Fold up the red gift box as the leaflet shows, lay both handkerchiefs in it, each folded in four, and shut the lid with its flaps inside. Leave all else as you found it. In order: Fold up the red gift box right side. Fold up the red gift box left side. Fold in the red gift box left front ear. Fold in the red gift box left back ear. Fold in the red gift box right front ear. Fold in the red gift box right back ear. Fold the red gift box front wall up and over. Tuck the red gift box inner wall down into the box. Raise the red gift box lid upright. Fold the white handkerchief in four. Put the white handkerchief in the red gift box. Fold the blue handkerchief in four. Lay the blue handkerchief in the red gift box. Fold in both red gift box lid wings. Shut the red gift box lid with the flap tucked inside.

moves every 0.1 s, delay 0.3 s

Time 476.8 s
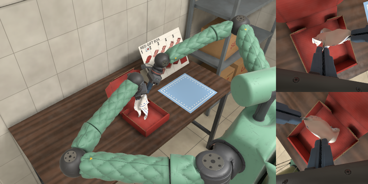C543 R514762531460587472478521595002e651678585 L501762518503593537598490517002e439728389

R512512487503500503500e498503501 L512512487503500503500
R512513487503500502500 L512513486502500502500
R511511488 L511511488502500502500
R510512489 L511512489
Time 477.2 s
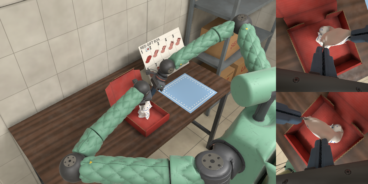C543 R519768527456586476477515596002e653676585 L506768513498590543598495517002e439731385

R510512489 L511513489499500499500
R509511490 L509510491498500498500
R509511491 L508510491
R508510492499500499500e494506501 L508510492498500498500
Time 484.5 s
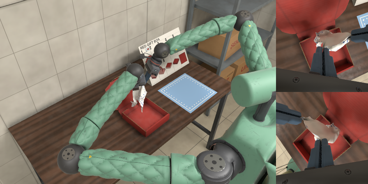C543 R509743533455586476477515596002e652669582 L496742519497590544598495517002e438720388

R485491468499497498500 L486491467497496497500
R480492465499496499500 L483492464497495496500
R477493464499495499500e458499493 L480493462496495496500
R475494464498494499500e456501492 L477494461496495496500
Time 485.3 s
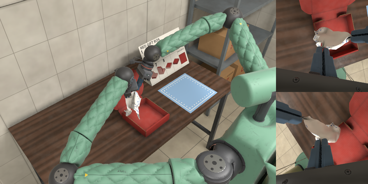C543 R497736509462587469469520593002e632662577 L486736494502593536596488526002e437716363

R473498474499496500500e459506487 L475498472499496499500e506499466
R474498475499497500500 L476498474499497499500
R475498475499497499500 L476498474499497499500
R476499476499497499500 L477499475499497500500
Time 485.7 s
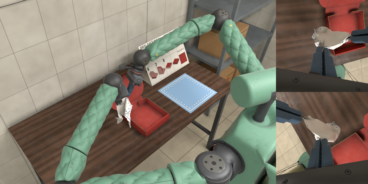C543 R485736496467587465463522590002e615663572 L474735481503594534593485533002e439716346

R476499476500497500500 L477498476499497500500
R477498478500498500500 L478498478499497500500
R478498479500498500500 L479498478500497500500
R480498482500498500500 L481498480500498500500
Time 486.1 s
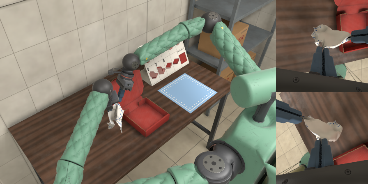C543 R474736486470588462459524588002e601664566 L464735470502594533591485537002e442716332

R481499482500498501500e472508485 L482498482500498500500
R483498485 L485498485
R486498488500499500508 L487498487500499500500
R493498492 L493498492500499500500
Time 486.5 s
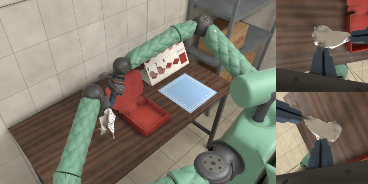C543 R464736477472588461457524587002e589666560 L454735461502594533590484541002e446716322

hold
L502498501
R502498501500500501510
R502497501 L501498500
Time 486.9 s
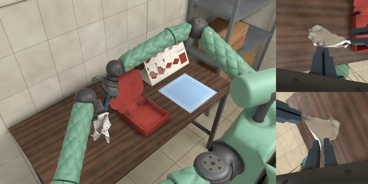C543 R458736472472588461455524586010e583666556 L448735455502594533589484542002e448716316

R503494501500500500506
R504490503
R506486506500500500504
R510481511
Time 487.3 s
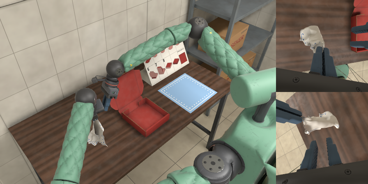C543 R458735472472588461455524586020e583666556 L449735456501594533589484542002e448716316

R513480513
R510485510
hold
R501498500
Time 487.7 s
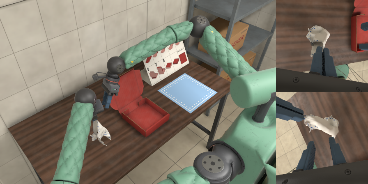C543 R460731474472588461455524586030e586664557 L448735455501594533589484542002e448716316

hold
hold
hold
R503498501 L503497501
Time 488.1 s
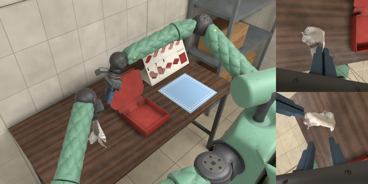C543 R462727477472588461455524586030e589663559 L448735456501594533589484542002e448717316

R504498502 L504497501
hold
L502498501
hold
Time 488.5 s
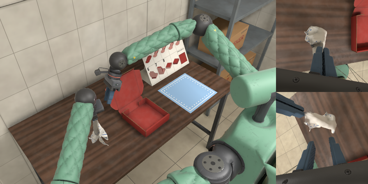C543 R462727477472588461455524586030e589663559 L448735456501594533589484542002e448716316

hold
hold
hold
hold
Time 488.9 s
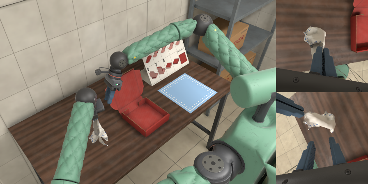C543 R463727477472588461455524586030e589663559 L449735456501594533589484542002e448716317

hold
hold
hold
hold
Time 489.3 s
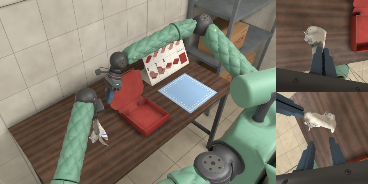C543 R463727477472588461455524586030e589663559 L449735456501594533589484542002e448716317

hold
hold
hold
hold
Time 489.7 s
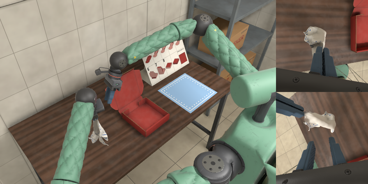C543 R463727477472588461455524586030e589663559 L449735456501594533589484542002e448716317

R506500498503496503500
R510502496506491506500
R512503495508489508500
R512503495508489509500e501497499
R512503495509489509500e501497499 Le499498502
R511503494509489509503e499499499
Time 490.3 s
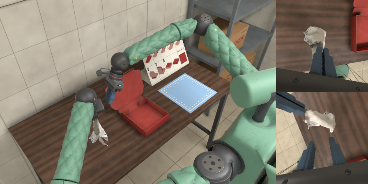C543 R464728477471588463449519584030e590663559 L449735456501594533589484542002e448716317

R511505494509488509500
R510505493509488509500
R510505493510488509500
R509505493510488509500
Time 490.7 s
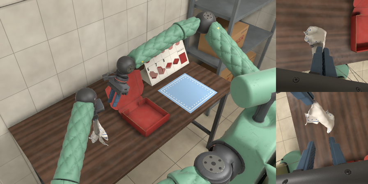C543 R468730474465588469435501576030e593660560 L449735456501594533589484542002e448715316

R510505493510487509500
R509506492510487509500
R509507493511487509500
R508507493512488508503e494494493
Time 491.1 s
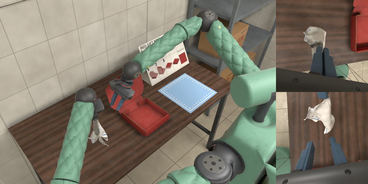C543 R472733472459587474424482562033e595657559 L449735456501594533589484542002e448715317

R508508492514488506500e491490488
R508508490515489505500e488488485
R507509488515489505500e485490483
R506508488515488505500e484489481
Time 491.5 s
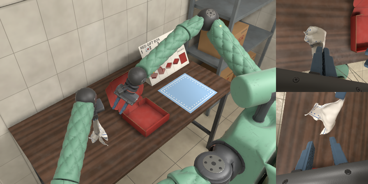C543 R475736469452585479417464543033e595654558 L449735456501594533589484542002e448715317

R505510487515488504500e482491481
R504510487516488504500
R503511486516489505500
R502512486516489505503
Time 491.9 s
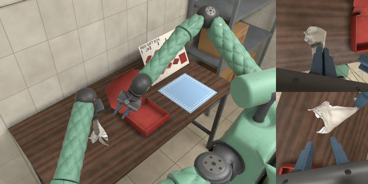C543 R477740464449585489415451520036e592648551 L449735456501594533589484542002e448715317

R500511485516488505500
R499510487515488505500
R499511488516489505500e478495474
R497510489516489504500e478495473
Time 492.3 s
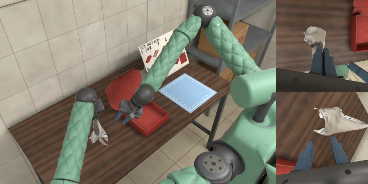C543 R478745459444583500417444494036e585643542 L449735456501594533589484542002e448715317

R495509489516489504500e478496473
R494510491515489504500e479499476
R495511493515489501500e480497472
R495510494515490498500
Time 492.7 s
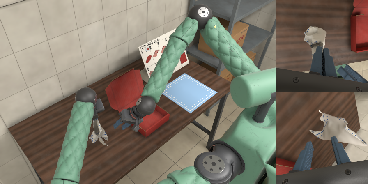C543 R476750453438578508424443468039e578639532 L449735456501594533589484542002e448715317

R494509494515491496500
R494510493515491496500
R494510493515492496500
R493510493515491496503
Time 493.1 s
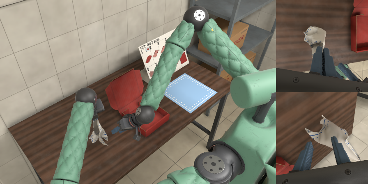C543 R473755450435575515432452445039e571636521 L449735456501594533589484542002e448716317

R493510493515491496500e479507474
R493509494514492496500e479517487
R493510493514492496500e478524495
R493510494514492496500e478527498
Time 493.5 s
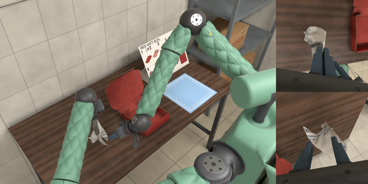C543 R470760447437574523438470428039e565633506 L449735456501594533589484542002e448716317

R493509493513492497500e479528498
R493507493512493497500e481526499
R496504495e486520499 L502498499
R500501498503498500500e492511499
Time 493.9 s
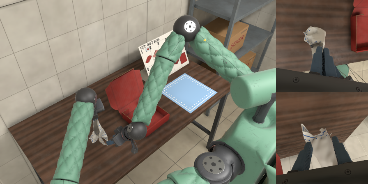C543 R466765445438573530446489416042e557640503 L449735456501594533589484542002e448715317

hold
hold
hold
R501498500
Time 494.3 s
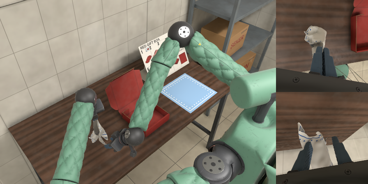C543 R464767443438571534452500412042e553645503 L449735456501594533589484542002e448715317

hold
hold
hold
hold
